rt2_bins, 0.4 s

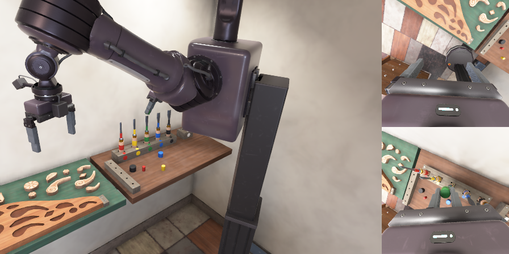R 500 -353 241, 32 23 -92, 10 -97 -20, 23. L 426 307 400, 0 0 -100, 0 -100 0, 110. Base. Camera -122 764 765, 28 -86 -43, -93 -36 9

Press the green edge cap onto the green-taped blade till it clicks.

0 131 132 121 128 128 128 228 128 128 128 128 128 128 0 128 128 128
